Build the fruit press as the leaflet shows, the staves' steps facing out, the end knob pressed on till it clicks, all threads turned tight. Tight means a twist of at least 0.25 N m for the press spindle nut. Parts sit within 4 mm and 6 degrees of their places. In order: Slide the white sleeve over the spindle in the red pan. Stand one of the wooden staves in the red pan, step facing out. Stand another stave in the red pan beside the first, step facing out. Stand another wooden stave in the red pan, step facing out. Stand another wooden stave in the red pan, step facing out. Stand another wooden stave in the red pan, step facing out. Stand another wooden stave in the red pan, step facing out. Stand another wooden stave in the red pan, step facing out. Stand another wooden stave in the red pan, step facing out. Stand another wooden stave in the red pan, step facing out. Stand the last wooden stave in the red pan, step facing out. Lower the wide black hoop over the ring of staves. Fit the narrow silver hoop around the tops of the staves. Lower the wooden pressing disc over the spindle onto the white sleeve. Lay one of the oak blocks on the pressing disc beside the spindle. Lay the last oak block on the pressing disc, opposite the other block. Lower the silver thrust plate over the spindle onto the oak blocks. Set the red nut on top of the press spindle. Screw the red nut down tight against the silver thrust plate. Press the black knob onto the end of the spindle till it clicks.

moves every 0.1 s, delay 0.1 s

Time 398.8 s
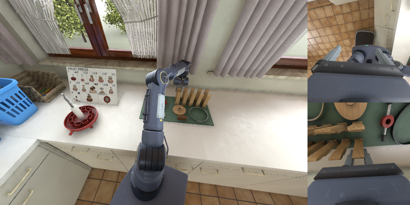C546 R553640420500600504401500511027e506570357 L400565224500600500536500593110e448535169 E431546

R499450499
R498448501
R499463503497500500500
R499478505
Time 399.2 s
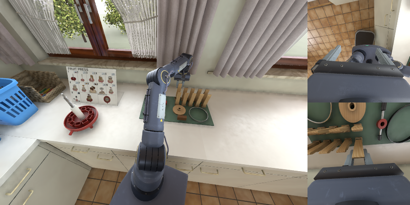C546 R553628419500600501401500511027e507568356 L400565224500600500536500593110e448535169 E431546

hold
R499490503
hold
B501500501
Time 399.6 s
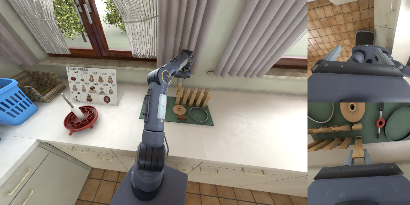C546 R553624419500600501401500511027e508568355 L400565224500600500536500593110e448535169 E431546

B507504509
B514510519
R493492502 B517512522
B512508514
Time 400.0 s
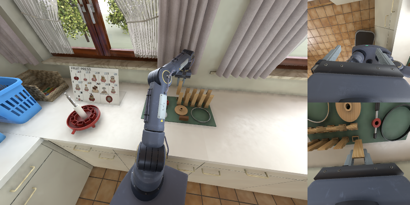C546 R553624419498600502401498513027e507567354 L400565224499600500536500593110e447535168 E431546

B505503506
B501500503
B501499505
B503499508
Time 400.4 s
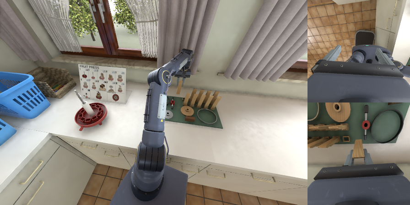C546 R553623420501600502401501510027e508568355 L400565224500600500536500593110e448535168 E431546

B505498511
B506498513
B506498514
B507498516
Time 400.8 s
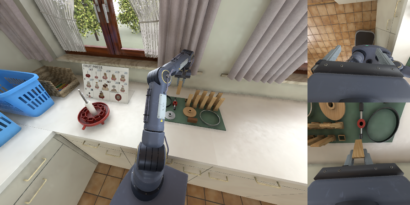C546 R554624419500600504401500512027e507566354 L400565224500600500536500593110e448535169 E431546

B508497517
B508497517
B507497517
B507498516
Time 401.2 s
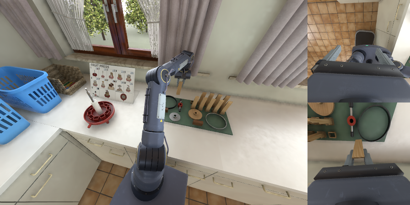C546 R553624419501600507401500511027e506565354 L400565224500600500536500593110e448535169 E431546

R504501501500502500500 B494501487
B486502470
B488500477
hold
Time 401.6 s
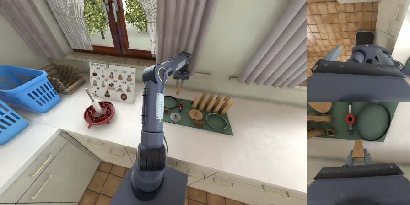C546 R553625419504600508401503510027e506563352 L401566224501600500536500593110e450535168 E431546

hold
hold
hold
hold
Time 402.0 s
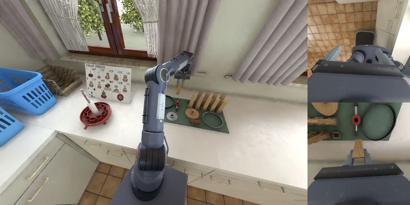C546 R553625419501600509401500512027e506563352 L400566224500600500536500593110e448535169 E431546

hold
hold
hold
hold
R500500500500500500500
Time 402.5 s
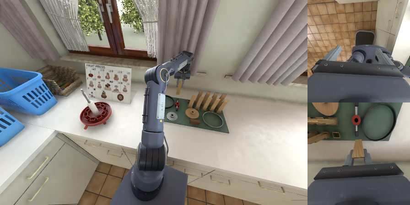C546 R553625419501600509401500511027e505563352 L400565224500600500536500593110e448535169 E431546

hold
hold
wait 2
L494500503500501500500
R500498498 L486500508500503500500
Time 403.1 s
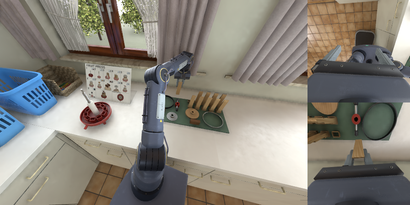C546 R553625419501599510401500512027e505563352 L400565224500600500536500593110e448535168 E431546

L474502515500513500500
L465505519500524500500
L463507518500537500500
L466509515500547500500
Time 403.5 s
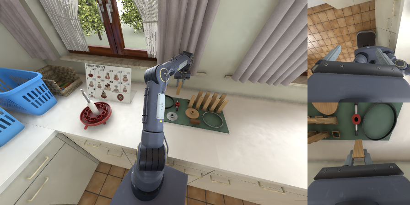C546 R553625419501600510401500511027e505563352 L390566230500600500553500585110e441534177 E431546

L474508510501551500500
L480507507501553500500
L486506504501553501500
L490505503500553501500
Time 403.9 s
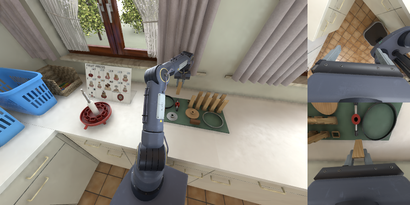C546 R553625419501600510401500512027e505563351 L378570235501600500596499528110e432536184 E431546

L494503502500550500500
L496501501500544500500
L498500499500532500500
L500500498500521500500
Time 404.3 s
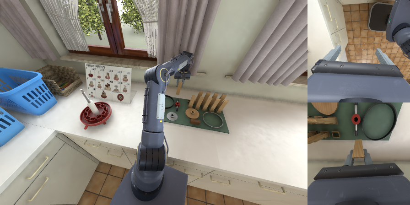C546 R553625419501600510401500512027e505563351 L374572237501600500591499458110e428538185 E431546

L501500499501510500500
hold
hold
hold
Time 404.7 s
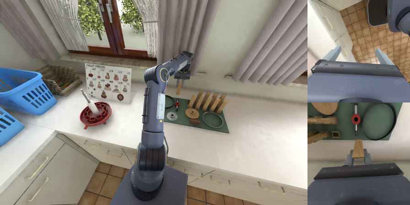C546 R553625419501600510401500512027e505563351 L374572237501600500581500441110e427538185 E431546

hold
L502499498
L502499497
hold
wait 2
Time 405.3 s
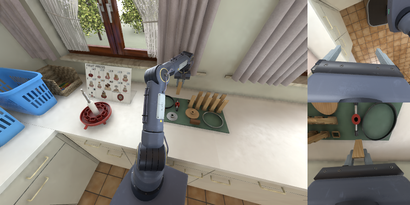C546 R553625419501600510401500512027e505563351 L374572236500600500581500441110e428538185 E431546

R499498492498500500500
R498497484497500500500
R496496476496500500500
R494495470496499501500
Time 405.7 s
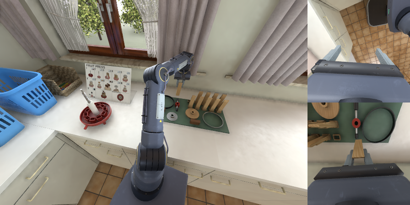C546 R552625416501600507401500512027e504561350 L374572236500600500581500441110e427538184 E431546

R493495467495499501500
R494496468495500500500 L501499498
R495497475496500500500
R497497481
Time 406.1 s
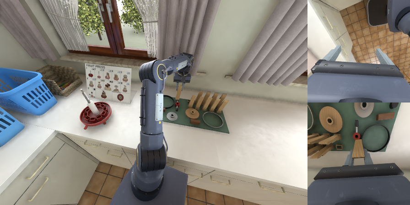C546 R549624402500600500401500511027e501554343 L374572236500600500581500441110e428538184 E431546

R499498489
hold
R500499498499500500500
hold
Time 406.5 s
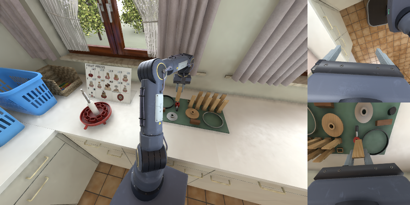C546 R549623399500600499401500511027e500551340 L374572236500600500581500441110e428538185 E431546

R501499499
hold
hold
B502500503
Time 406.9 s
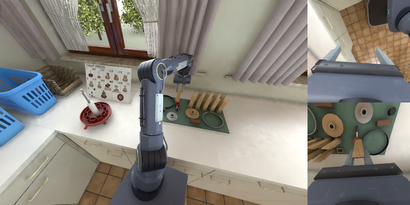C546 R549623399500600498401500511027e500551340 L374572236501600500581500441110e428538184 E431546

B504499508
B505499511
B505499510
B503500506
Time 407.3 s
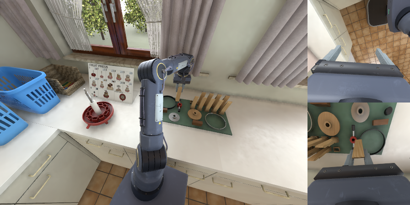C546 R549623399500600498401500511027e501551340 L374572236500600500581500441110e428538184 E431546

hold
hold
B501500502
B501500503
